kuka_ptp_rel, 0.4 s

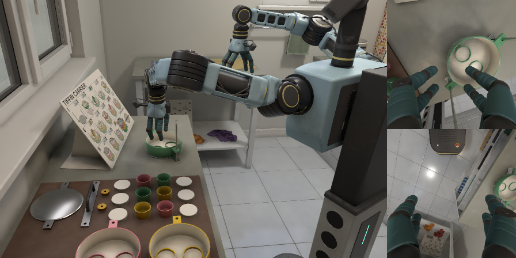R joints 118 1 -96 64 118 -98 -27, 473 47 302, 0 0 -100, 0 100 0, 112, tips 19 -66 131, 19 66 131, -19 66 131, -19 -66 131. L joints -27 114 12 100 -69 64 -29, 457 420 117, 9 -7 -99, 72 -68 12, 47, tips 18 31 131, 19 -32 131, -19 -31 131, -19 31 131. Torso joints 706. Base. Camera -473 869 636, 75 -49 -44, -53 -84 2

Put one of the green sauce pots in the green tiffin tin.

R: PTP_REL {A1 0.03, A2 -0.14, A3 0.00, A4 0.04, A5 0.00, A6 0.03, A7 0.16}
L: PTP_REL {A1 17.67, A2 -2.28, A3 -6.41, A4 3.54, A5 -1.18, A6 14.67, A7 5.11}
L: GRIP(47.0)
